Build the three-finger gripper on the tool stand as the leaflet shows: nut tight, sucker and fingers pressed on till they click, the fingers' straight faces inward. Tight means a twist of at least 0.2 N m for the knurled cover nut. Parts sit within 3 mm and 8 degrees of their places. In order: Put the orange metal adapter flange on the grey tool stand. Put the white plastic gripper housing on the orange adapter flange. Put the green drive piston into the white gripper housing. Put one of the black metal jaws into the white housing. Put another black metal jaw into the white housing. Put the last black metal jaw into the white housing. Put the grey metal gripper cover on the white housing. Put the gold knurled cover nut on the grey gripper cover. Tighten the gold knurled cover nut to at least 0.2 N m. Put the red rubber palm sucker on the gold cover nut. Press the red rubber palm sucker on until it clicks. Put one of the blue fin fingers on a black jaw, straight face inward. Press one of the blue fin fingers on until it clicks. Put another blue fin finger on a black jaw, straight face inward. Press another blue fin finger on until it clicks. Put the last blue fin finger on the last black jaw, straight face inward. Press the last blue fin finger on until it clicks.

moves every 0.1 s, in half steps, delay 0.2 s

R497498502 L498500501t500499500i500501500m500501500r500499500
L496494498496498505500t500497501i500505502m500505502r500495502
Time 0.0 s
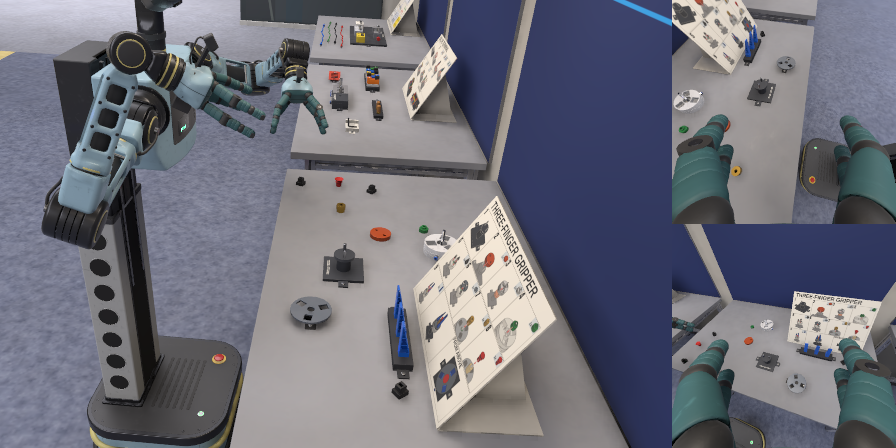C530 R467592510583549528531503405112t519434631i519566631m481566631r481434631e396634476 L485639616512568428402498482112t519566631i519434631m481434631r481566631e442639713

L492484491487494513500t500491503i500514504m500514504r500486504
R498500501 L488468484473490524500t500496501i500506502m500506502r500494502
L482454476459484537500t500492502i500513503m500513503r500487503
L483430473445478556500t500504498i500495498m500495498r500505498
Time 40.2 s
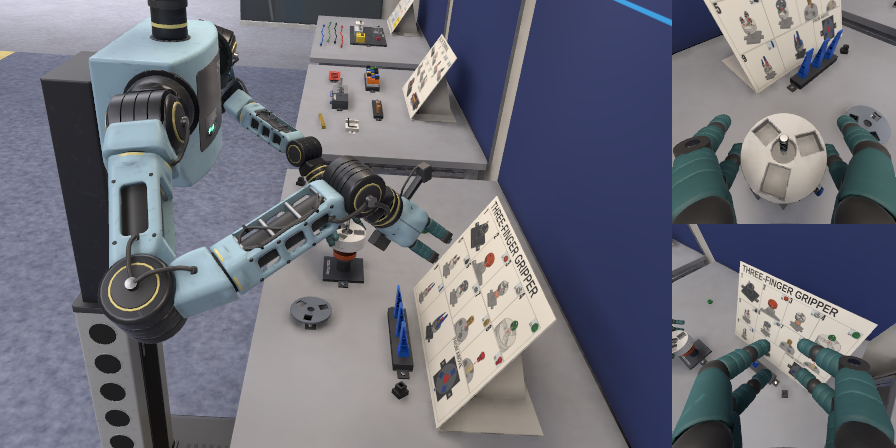C530 R548624456560564547561500421027t519478631i519522631m481521631r481478631e451615397 L520678553554565446430500429111t519563631i519437631m481448634r481551634e432622628

hold
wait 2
L498502501499500498500
L497506502497500495500
L496510500497500495500
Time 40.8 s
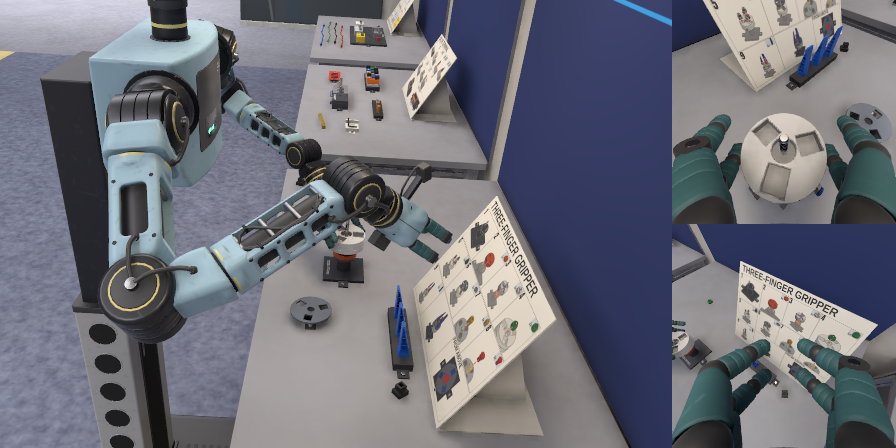C530 R548624456560564547561500421027t519478631i519522631m481521631r481478631e451615397 L520679553554565446429500429111t519563631i519437631m481448634r481551634e432622627

L494510501497500495500
L496510500
L497510502
L498512501
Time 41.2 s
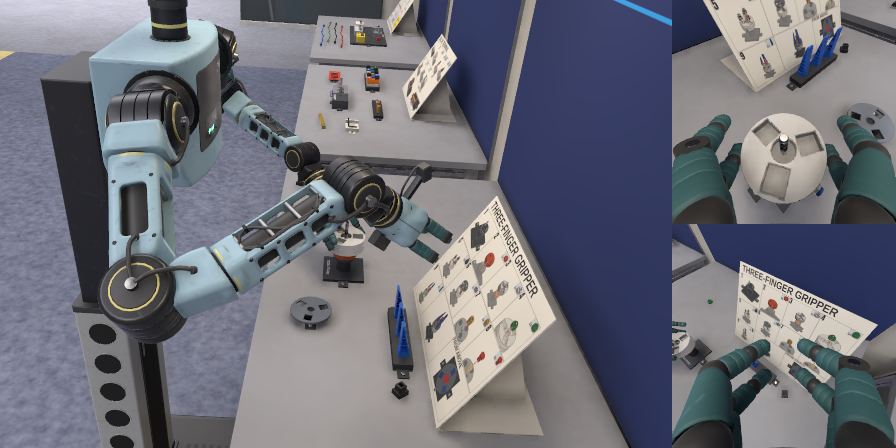C530 R548624456560564547561500421027t519478631i519522631m481521631r481478631e451615397 L520681553556562445429501429111t519563631i519437631m481448634r481551634e431622627

L498512501
hold
hold
hold
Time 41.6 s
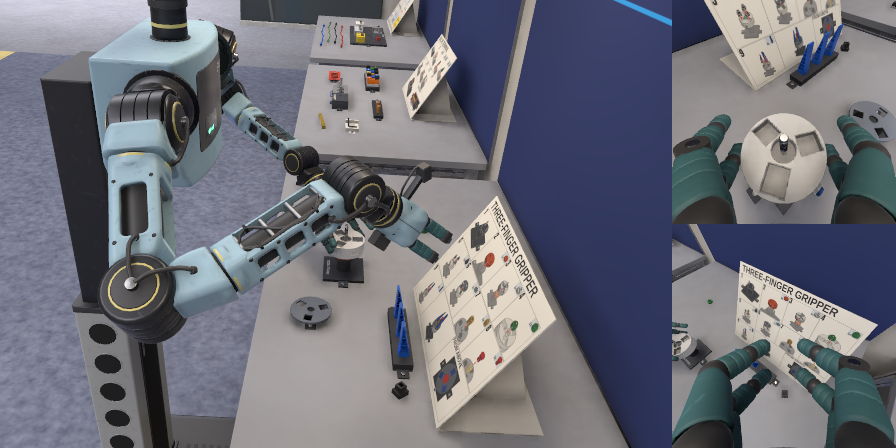C530 R548624456560564547561500421027t519478631i519522631m481521631r481478631e451615397 L520683553556562445429501429111t519563631i519437631m481448634r481551634e431623627

Lm500498501r500502501
Lm500500501r500500501
Lm500502502r500498502
Lm500501502r500498502
Lr500499501
Lm500497500r500502500
hold
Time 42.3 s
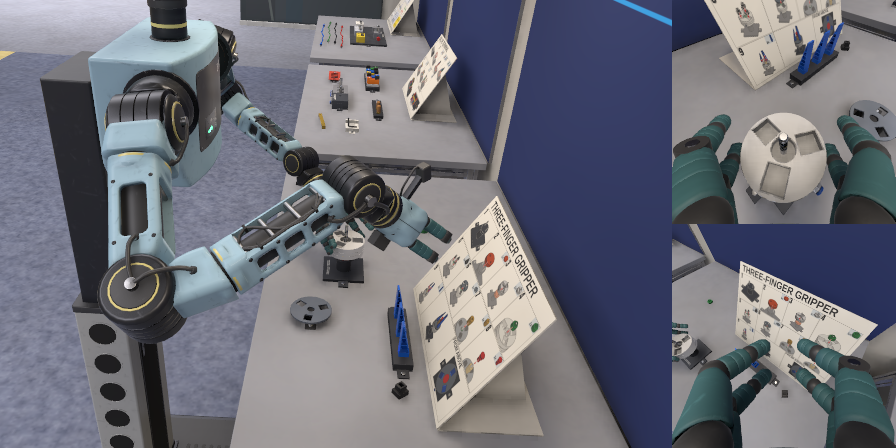C530 R548624456560564547561500421027t519478631i519522631m481521631r481478631e451615397 L520683553556562445429501429111t519563631i519437631m481446635r481553635e431623627

hold
Lm500492497r500509498
Lm500494498r500507498
Lm500495498
Lm500498498r500503498
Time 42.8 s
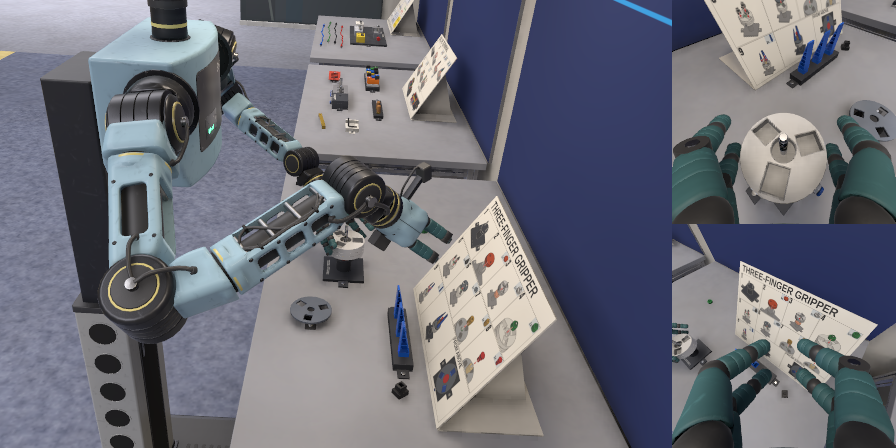C530 R548624456560564547561500421027t519478631i519522631m481521631r481478631e451615397 L520683553556562445429501429111t519563631i519437631m481440634r481558634e431623627

Lm500498498
hold
L498494501t500489500i500512500m500509499r500492499
L498484501m500510499r500491499
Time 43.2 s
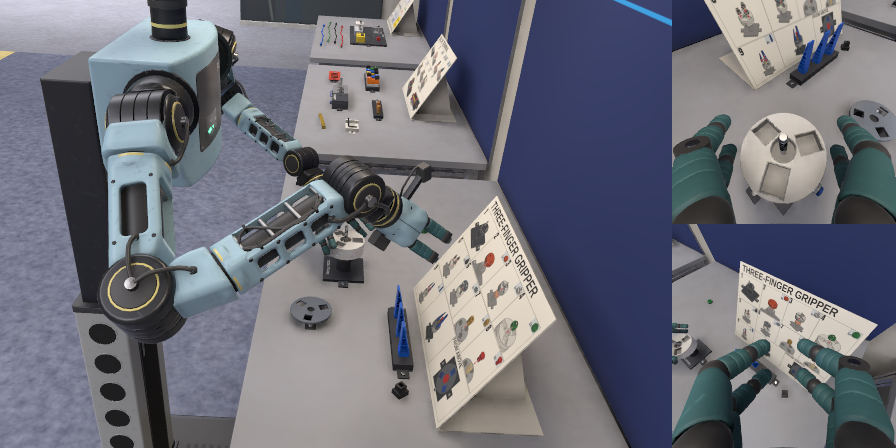C530 R548624456560564547561500421027t519478631i519522631m481521631r481478631e451615397 L520683553556562445429501429111t519563631i519437631m481437632r481562632e431623627

L500464500499498498500t500489500i500512500m500511500r500491499
L506444501499496498500t500490499i500511499m500510499r500491499
L523428507497488495500t500489500i500511500m500511500r500490500
L550420516492476491500t500489500i500512500m500511500r500489500
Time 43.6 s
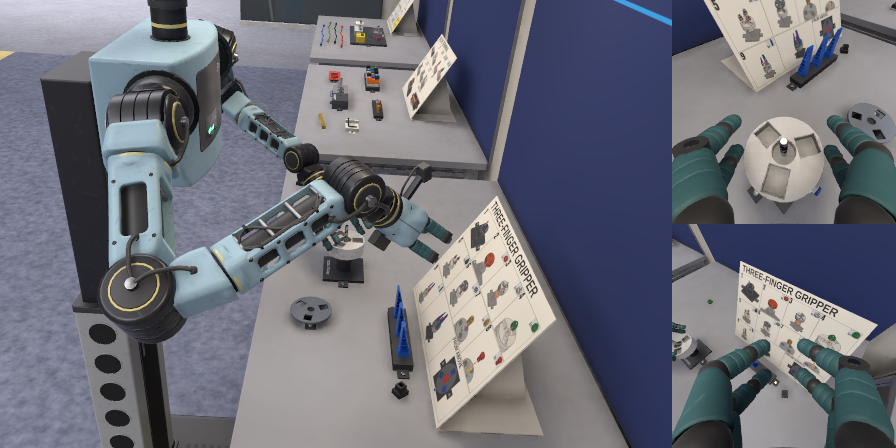C530 R548624456560564547561500421027t519478631i519522631m481521631r481478631e451615397 L520680553557561445430501429087t519552631i519449631m481447631r481553631e431622627

L576430531490466487500t500488500i500512500m500512500r500489500
L591450547491460489500t500489500i500512500m500511500r500489500
L597478569495462492500t500489500i500512500m500511500r500489500
L600506588499466498500t500493500i500510500m500512500r500489500
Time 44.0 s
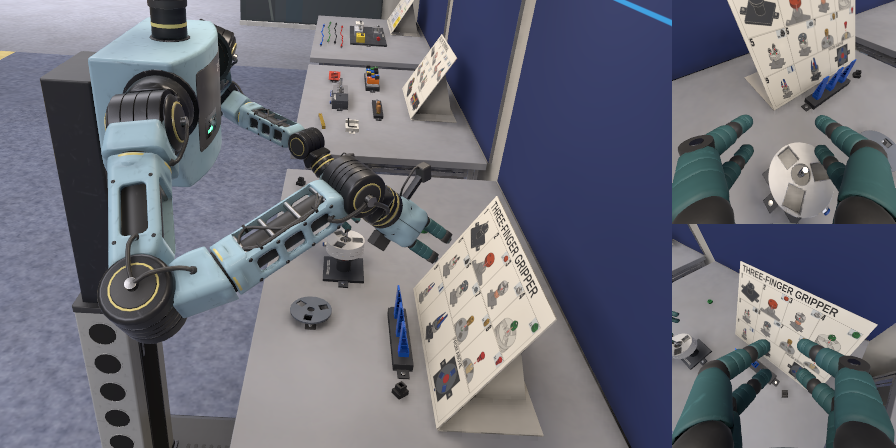C530 R548624456560564547561500421027t519478631i519522631m481521631r481478631e451615397 L529667556566557451440501420061t519538631i519462631m481459631r481542631e429624626

L598530604501470502500t500495500i500505500m500506500r500489500e550512493
L597544614503472505500t500496500i500504500m500505500r500495500
L595548618504470507500t500499500i500501500m500502500
L595548618504468507500t500495499i500508499m500508499r500494499
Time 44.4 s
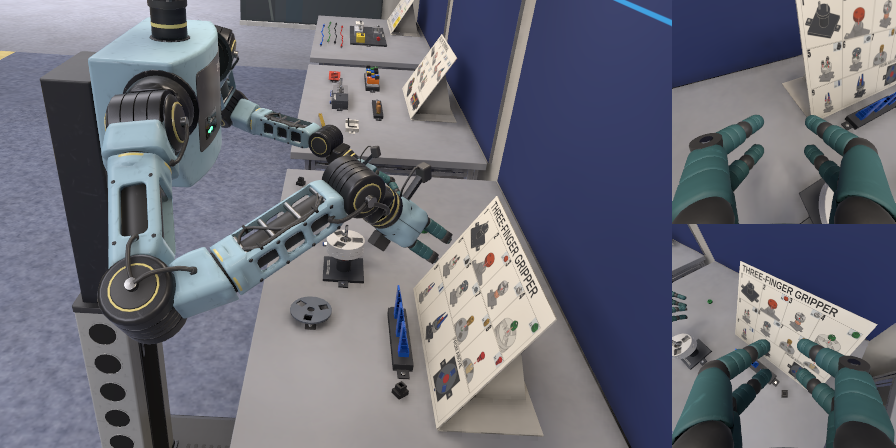C530 R548624456560564547561500421027t519478631i519522631m481521631r481478631e451615397 L546669571575556464456500410042t519529631i519471631m481470631r481530632e434630621

L593546614504466507500t500499500i500501500m500501500r500498500
L590546611503466508500m500502500
L582544602503470508500
L572542589503474508500
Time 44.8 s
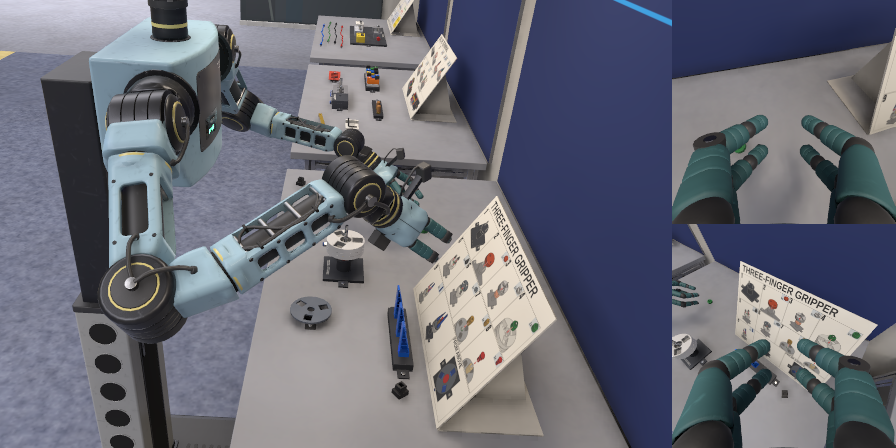C530 R548624456560564547561500421027t519478631i519522631m481521631r481478631e451615397 L563677591578559478473500404034t519526631i519475631m481474631r481526631e444631619

L556542571503480508500
L536544550503486505500
L521542529502492503500
L507534515
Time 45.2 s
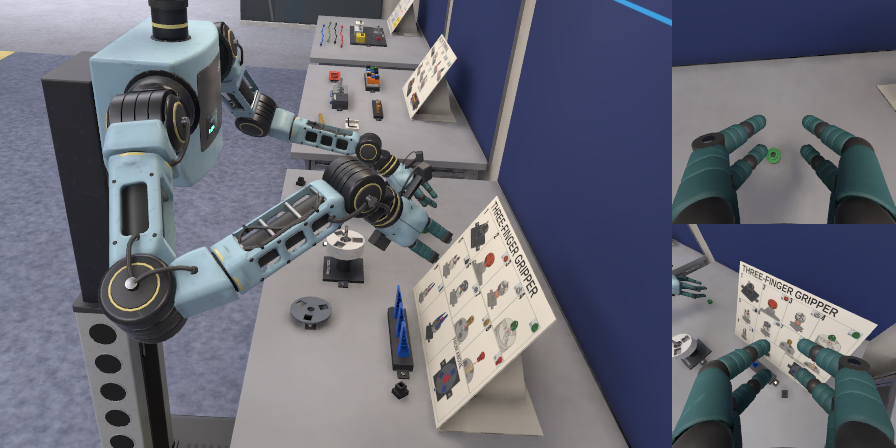C530 R548624456560564547561500421027t519478631i519522631m481521631r481478631e451615397 L575684605577563489486499401037t519527631i519474631m481474631r481527631e456632614

L501522506
L498514504
L498506501
hold
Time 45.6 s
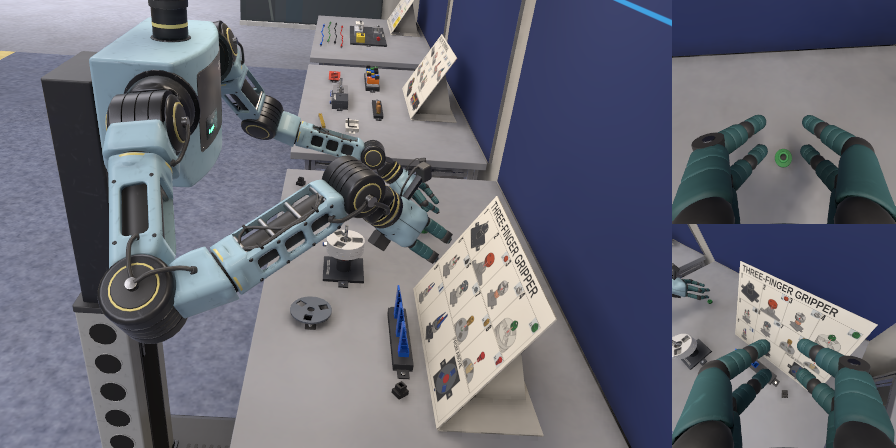C530 R548624456560564547561500421027t519478631i519522631m481521631r481478631e451615397 L576690608576564491489500401037t519527631i519474631m481474631r481527631e461633612

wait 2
L497502499
L497508499
L497520499501502502500
L497530499501504502500
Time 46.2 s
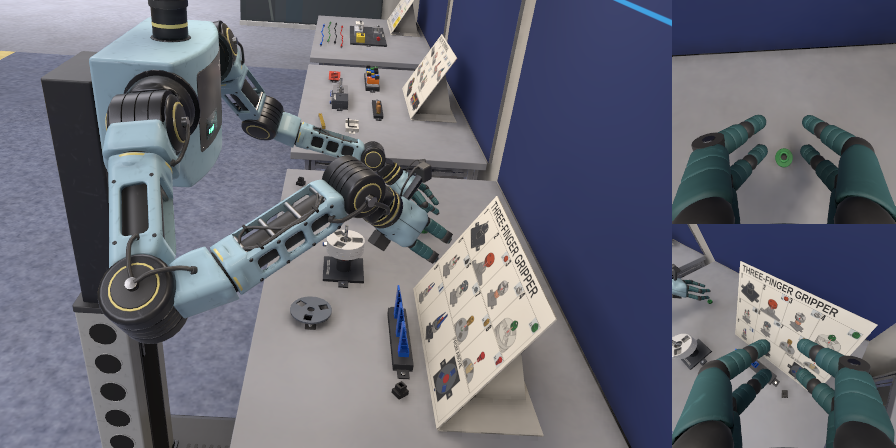C530 R548624456560564547561500421027t519478631i519522631m481521631r481478631e451615397 L577691608576564491489500401037t519527631i519474631m481474631r481527631e461633611

L498536501
L498538501
L498534501500502500500
L496528500
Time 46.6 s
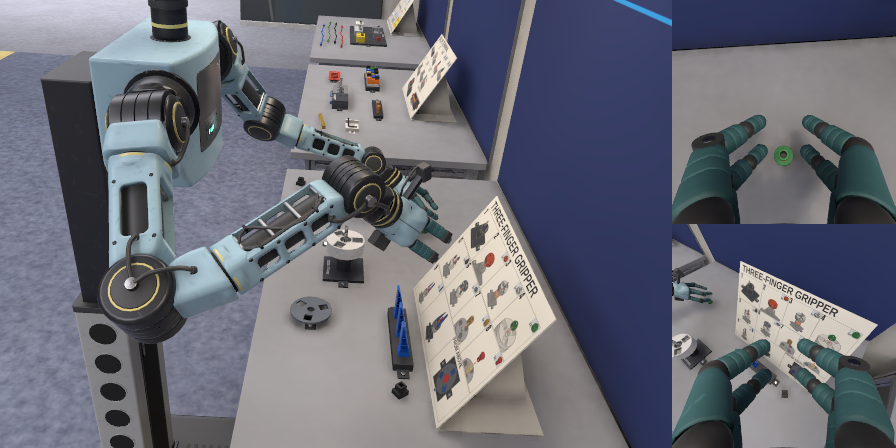C530 R548624456560564547561500421027t519478631i519522631m481521631r481478631e451615397 L577695608576564490487500401037t519527631i519474631m481474631r481527631e463633610

L496520500
L497512499
hold
hold
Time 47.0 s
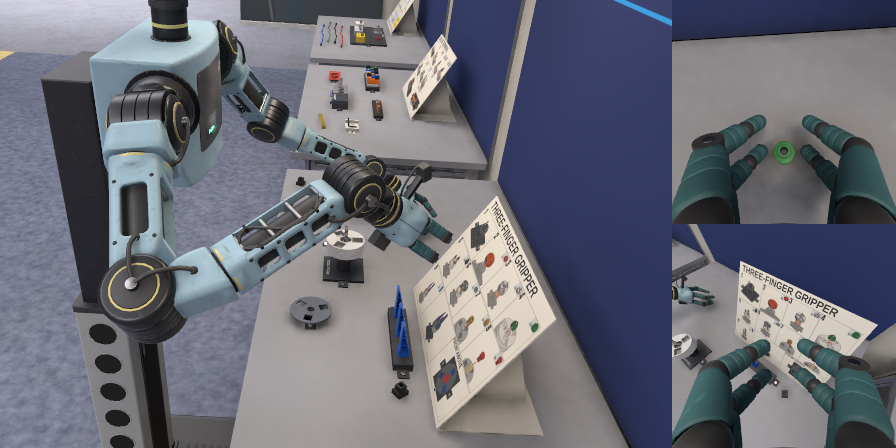C530 R548624456560564547561500421027t519478631i519522631m481521631r481478631e451615397 L576701608576564490486500401037t519527631i519474631m481474631r481527631e465633608

hold
hold
L498498501
hold
Lr500500499
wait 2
Lm500507501r500494502
Lm500512498r500489499
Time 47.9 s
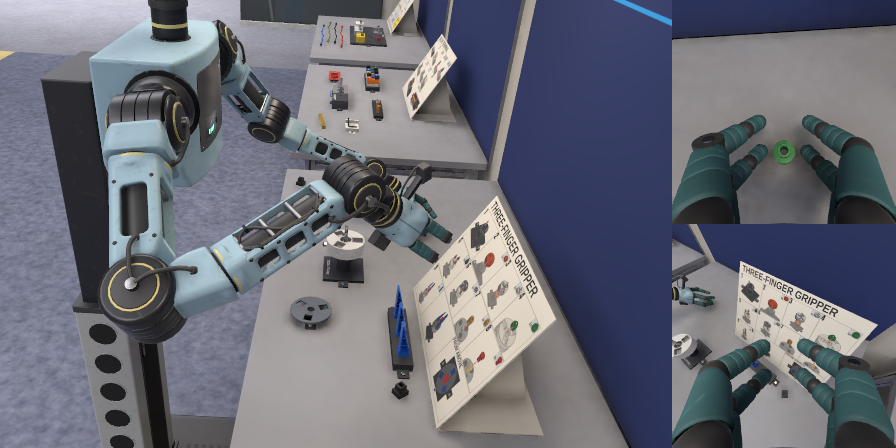C530 R548624456560564547561500421027t519478631i519522631m481521631r481478631e451615397 L577701608576565490486500401037t519527631i519474631m481474631r481526631e466633608

Lm500513497r500489498
Lm500514496r500486496
Lm500514495r500486495
hold
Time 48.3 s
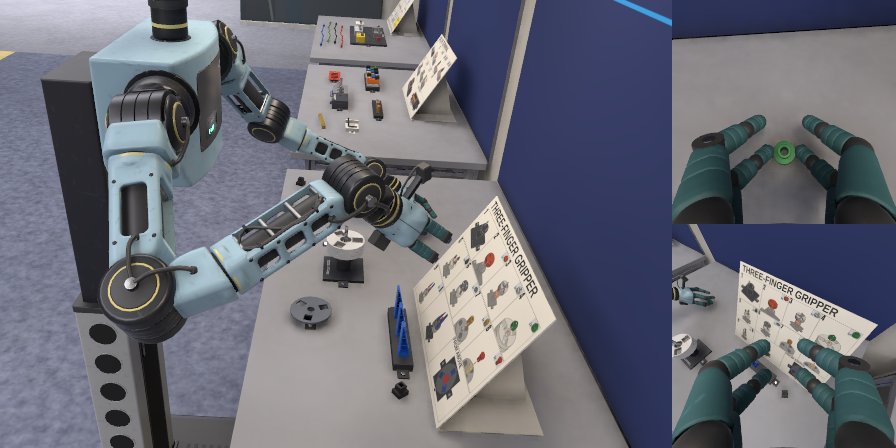C530 R548624456560564547561500421027t519478631i519522631m481521631r481478631e451615397 L577701608576565490486500401037t519527631i519474631m481481631r481520631e466633608

hold
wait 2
L497488499
L495478496
L483462485502504499500e471496525
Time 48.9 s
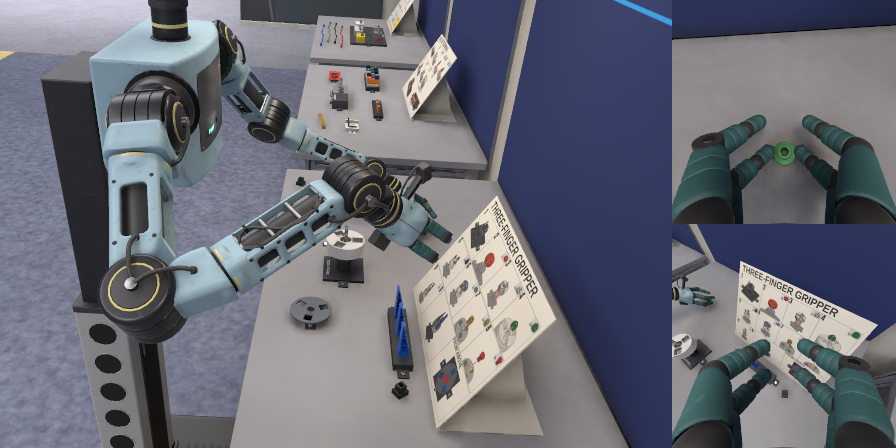C530 R548624456560564547561500421027t519478631i519522631m481521631r481478631e451615397 L577701608576565490486500401037t519527631i519474631m481482630r481519631e466633608

L467450469501510497500
L443440446499518498500
L425436429498524497500
L414432415499528498500
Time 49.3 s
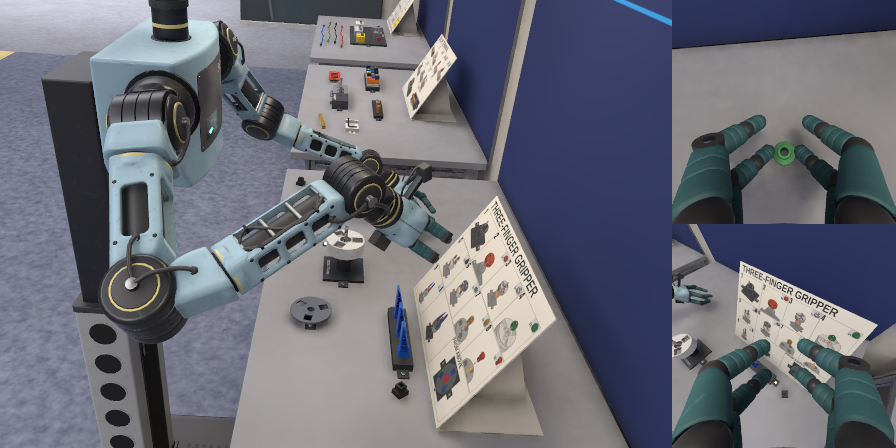C530 R548624456560564547561500421027t519478631i519522631m481521631r481478631e451615397 L574695605576564488483501401037t519527631i519474631m481482630r481519631e461633611

L408432409499530498500
L406432406497532499500
L406430406497532499500
L406430406497532499500
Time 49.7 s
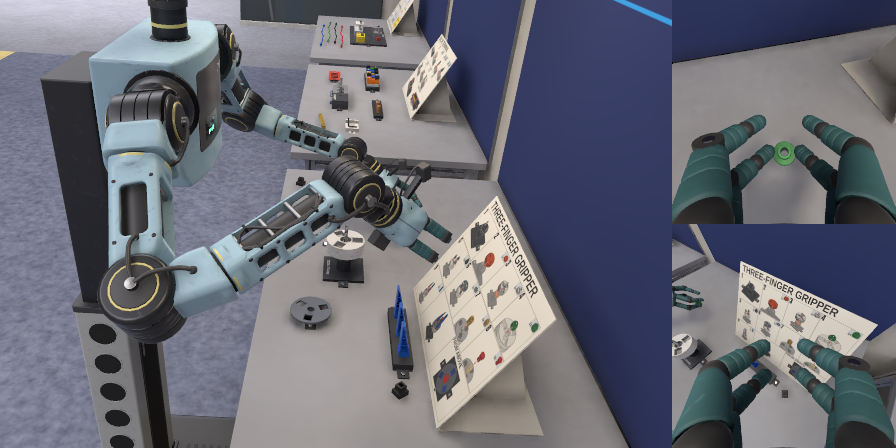C530 R548624456560564547561500421027t519478631i519522631m481521631r481478631e451615397 L560684592574563477469501405037t519527631i519474631m481482630r481519631e448631619

L405428408496532498500
L403430409496532498500
L402436408497530499500
L406446410498530501500
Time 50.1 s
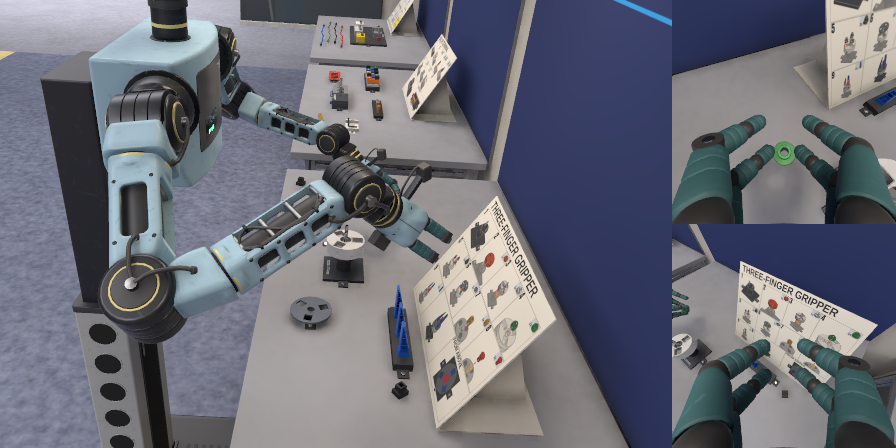C530 R548624456560564547561500421027t519478631i519522631m481521631r481478631e451615397 L544672576569563464453501412037t519527631i519474631m481482630r481519631e438625625

L411458414499528503500e483472518
L421472427502524503500e489480512
L433486438503520505500
L450504454502514503500
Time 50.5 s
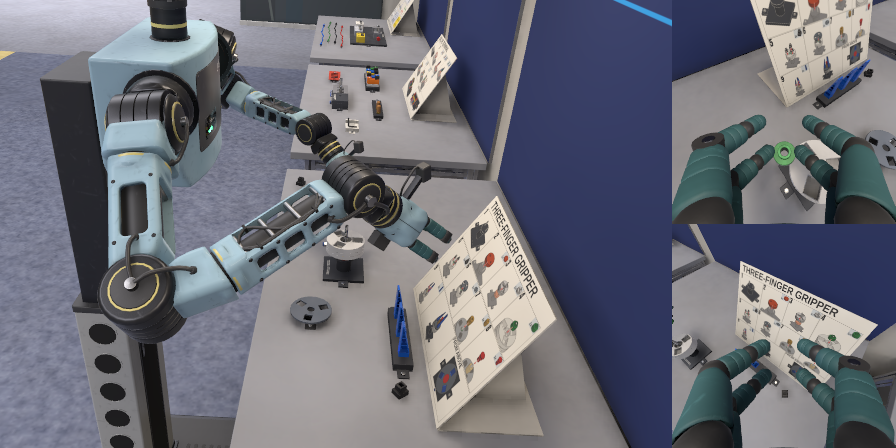C530 R548624456560564547561500421027t519478631i519522631m481521631r481478631e451615397 L529663561562563453440501420037t519527631i519474631m481482630r481519631e432620629

L465518470500510504500
L481524484
L490522495
L496514498
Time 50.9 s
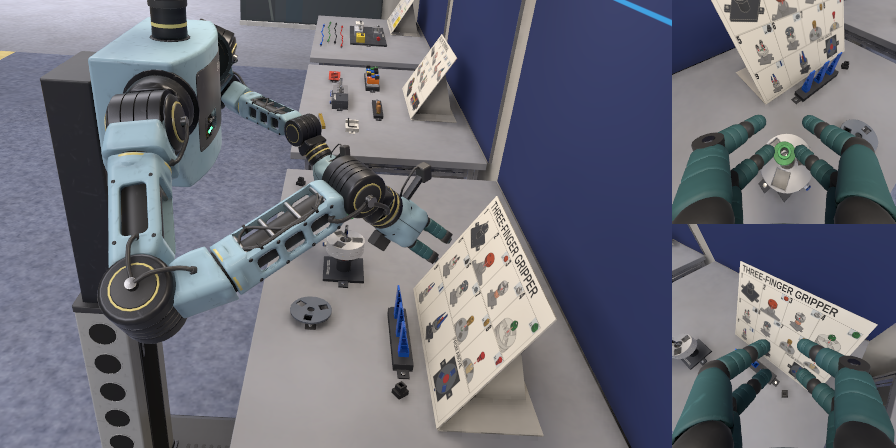C530 R548624456560564547561500421027t519478631i519522631m481521631r481478631e451615397 L521664553557565450434500425037t519527631i519474631m481482630r481519631e430620629

L497508499
hold
hold
hold
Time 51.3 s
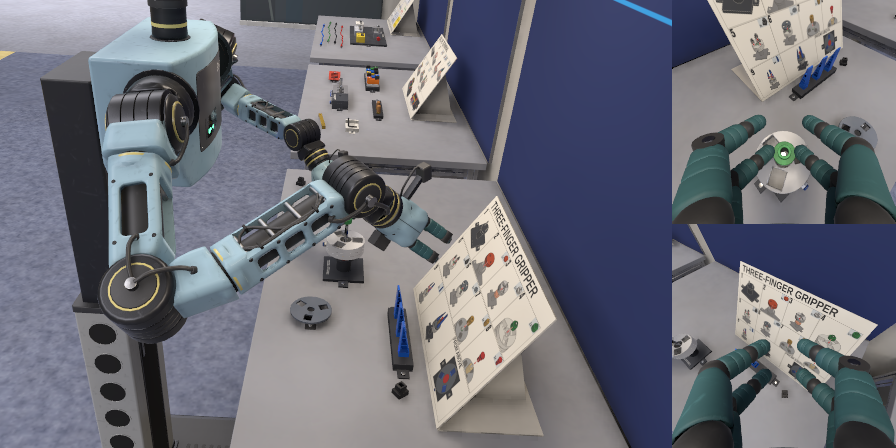C530 R548624456560564547561500421027t519478631i519522631m481521631r481478631e451615397 L520667553556565449433500426037t519527631i519474631m481482630r481519631e430621628

hold
L498502501501500497500
L498506501502500496500
L498510501
L498512501
L498514501
L498514501
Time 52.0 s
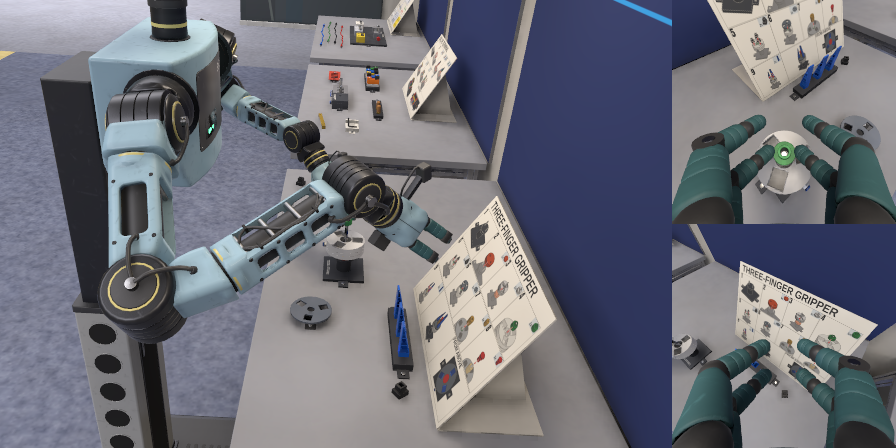C530 R548624456560564547561500421027t519478631i519522631m481521631r481478631e451615397 L520667553557565450433501426037t519527631i519474631m481482630r481519631e429621628

L498514501
L497512499
L497512499
L497512499
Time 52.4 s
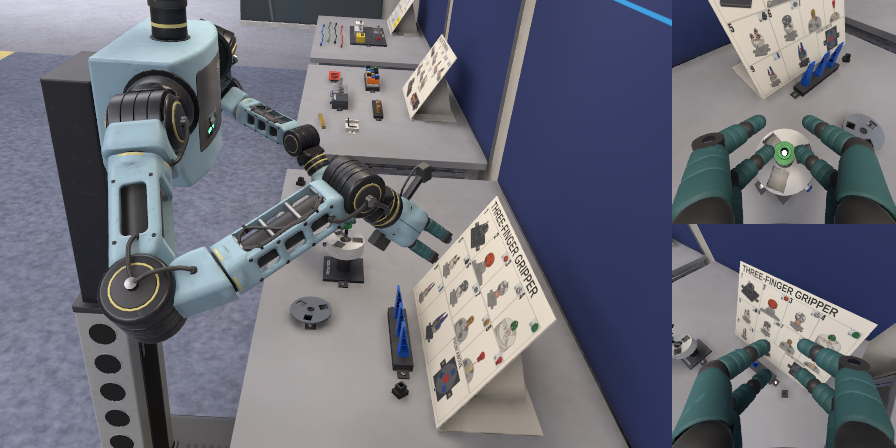C530 R548624456560564547561500421027t519478631i519522631m481521631r481478631e451615397 L520670553557565450433502426037t519527631i519474631m481482630r481519631e429622627

L498512501
L498512501
L498512501
L498514501
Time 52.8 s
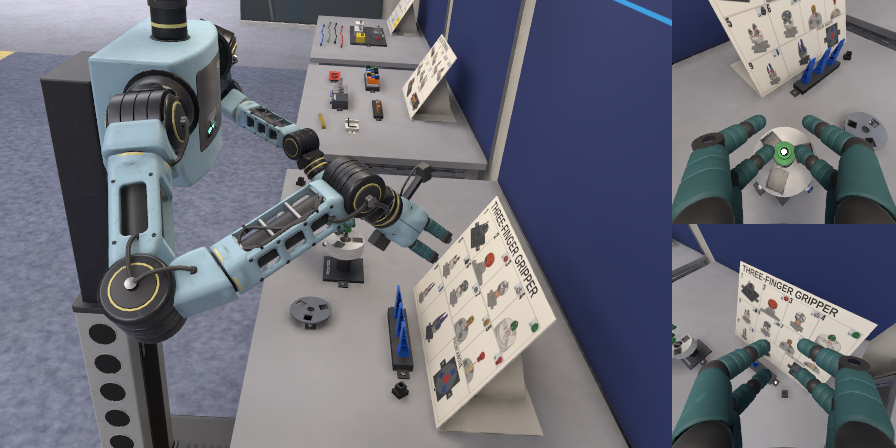C530 R548624456560564547561500421027t519478631i519522631m481521631r481478631e451615397 L520672553557565450433502426037t519527631i519474631m481482630r481519631e429623626

L498514501
L497514502
L497512499
L497512499
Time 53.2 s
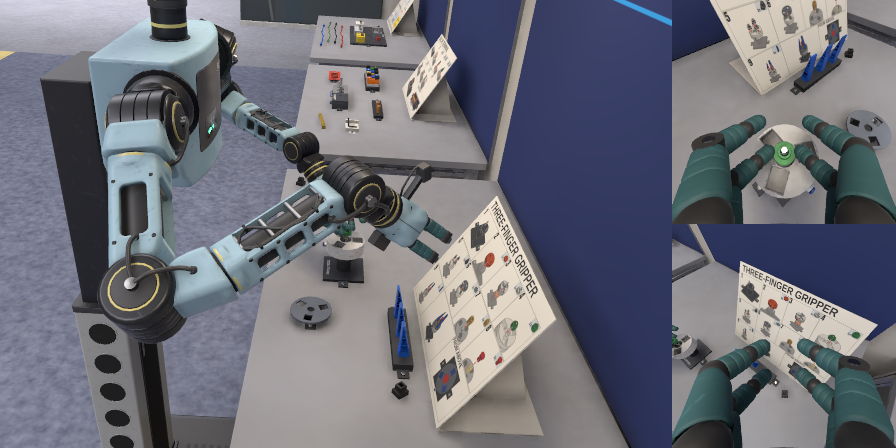C530 R548624456560564547561500421027t519478631i519522631m481521631r481478631e451615397 L520675553557565450433502426037t519527631i519474631m481482630r481519631e429624626

L497512499
L497512502
hold
L498504501
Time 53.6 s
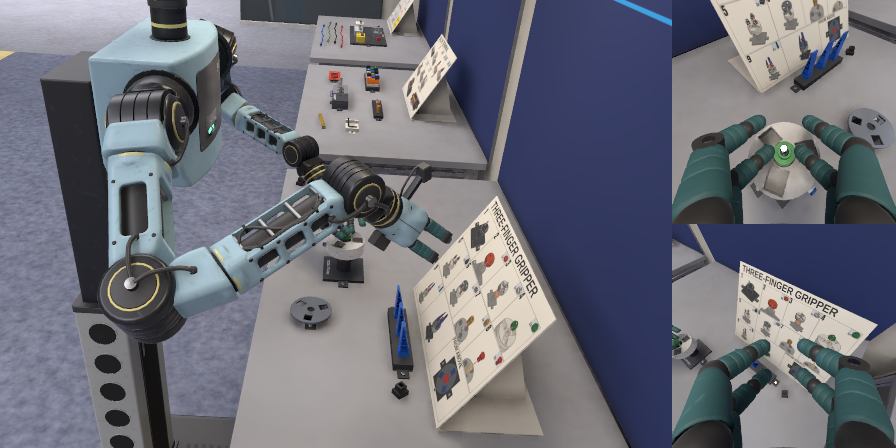C530 R548624456560564547561500421027t519478631i519522631m481521631r481478631e451615397 L520677553557565450433502426037t519527631i519474631m481482630r481519631e429625625

hold
hold
hold
Lm500491500r500509500
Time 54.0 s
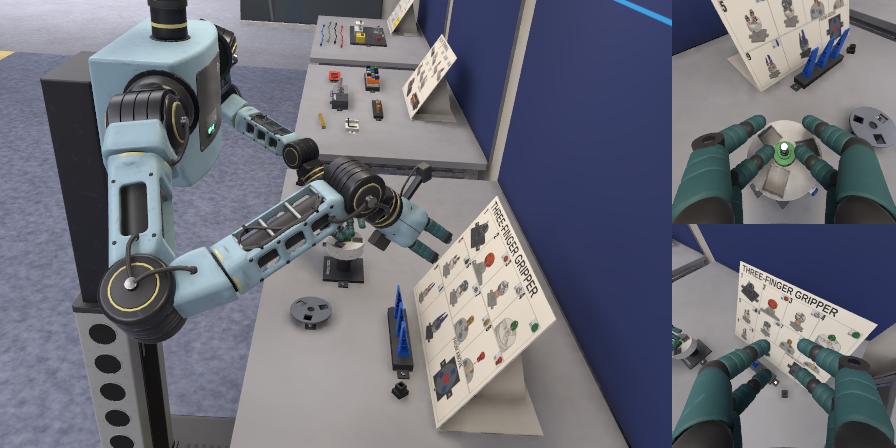C530 R548624456560564547561500421027t519478631i519522631m481521631r481478631e451615397 L520678553557565450433502426037t519527631i519474631m481482630r481519631e429625625

Lm500492499
Lr500508499
Lm500491500r500509500
Lm500495501r500503500
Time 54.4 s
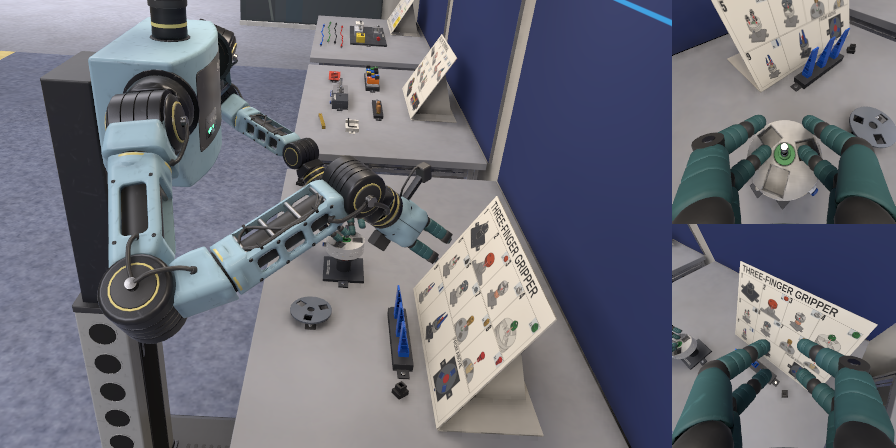C530 R548624456560564547561500421027t519478631i519522631m481521631r481478631e451615397 L520678553557565450433502426037t519527631i519474631m481477630r481525631e429625625

Lm500497501r500501501
hold
hold
Lr500499500
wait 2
L497488499t500495500i500505500m500504500r500495500
L496474500
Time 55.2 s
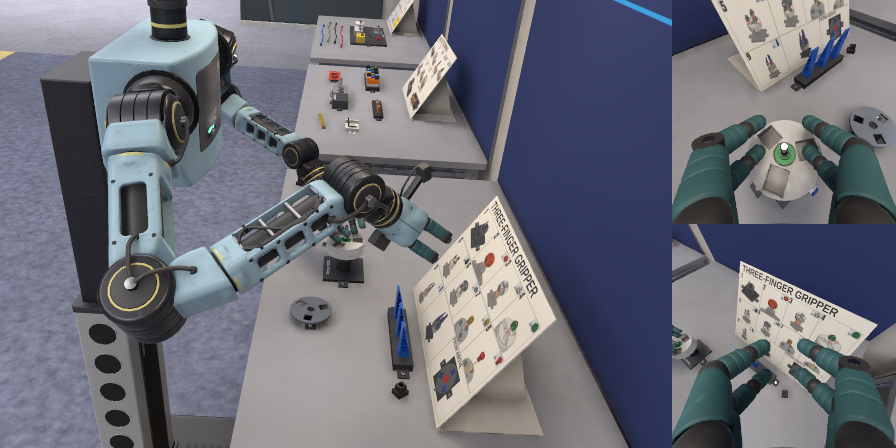C530 R548624456560564547561500421027t519478631i519522631m481521631r481478631e451615397 L520678553557565450433502426037t519527631i519474631m481471631r481529631e429625625

L495452503m500504500r500495500
L493438511500502500500m500504500r500496500
L483436529500504500500t500498500i500502500m500501500r500498500
L472446550500508500500t500500499i500501500m500503500r500498500
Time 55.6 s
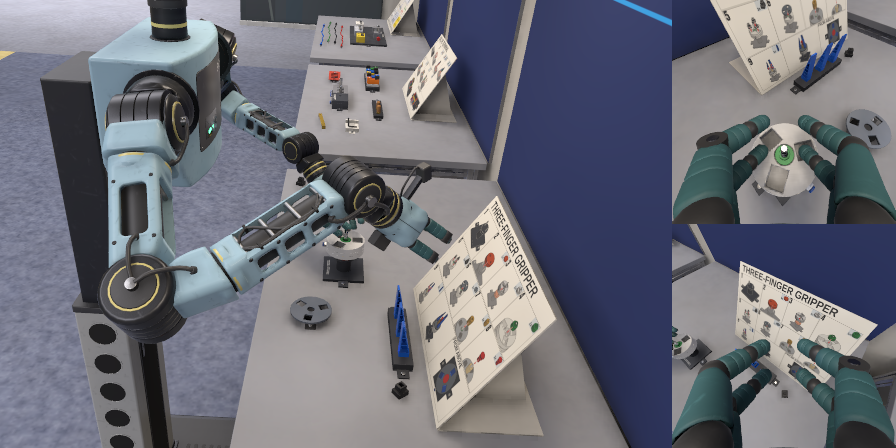C530 R548624456560564547561500421027t519478631i519522631m481521631r481478631e451615397 L520673553557565450433502426028t519522631i519478631m481475631r481524631e428624626

L466466566501510502500t500500499i500499500
L464484574501510502500t500501500i500499500
L463496577502510503500e497384537
L464506593504506502500e446438508
